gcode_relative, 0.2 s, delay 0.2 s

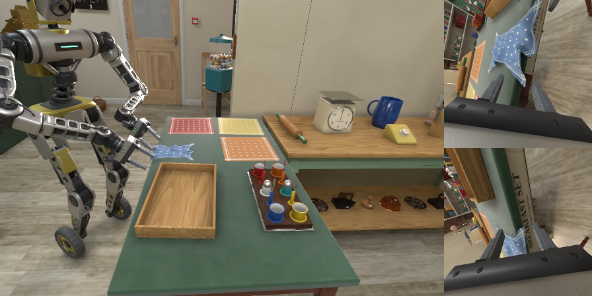R 529 -42 4, 70 43 -58, -49 -30 -82, 59. L 437 106 5, 84 7 -53, -49 -30 -82, 58. Base. Camera 1189 -696 543, -38 80 -46, 89 45 4

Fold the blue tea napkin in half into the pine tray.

T1 G91 G1 X2.1 Y0.8 Z0.2
T2 G91 G1 X2.7 Y0.3 Z-0.9
